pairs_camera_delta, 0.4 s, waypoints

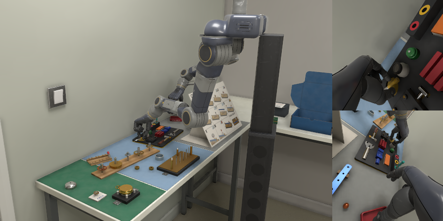R 66 -4 1955, -2 95 30, -64 22 -74, 95, tips 15 -8 124, 24 102 125, 6 102 125, -10 40 66, -21 39 59. L -135 143 1691, -19 98 9, 75 21 -62, 6, tips 15 -31 124, 16 -62 125, 7 -43 73, -10 -40 65, -21 -39 59. Base. Camera 666, 2 -95 -30

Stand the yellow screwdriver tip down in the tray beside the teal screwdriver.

R: position x=+0 y=+0 z=+0 thumb thumb_x=+0 thumb_y=+0 thumb_z=+0 index index_x=+0 index_y=+0 index_z=+0 middle middle_x=+0 middle_y=-1 middle_z=+0 ring ring_x=+0 ring_y=+0 ring_z=+0 little little_x=+0 little_y=+0 little_z=+0 | L: position x=+1 y=+2 z=+1 rotation rx=-11.9 ry=-2.5 rz=+10.1 grip=+1 thumb thumb_x=+0 thumb_y=+0 thumb_z=+0 index index_x=+0 index_y=-1 index_z=+0 middle middle_x=+0 middle_y=+0 middle_z=+0 ring ring_x=+0 ring_y=+0 ring_z=+0 little little_x=+0 little_y=+0 little_z=+0 | base forward=+0 left=+0 turn_left=+0.0
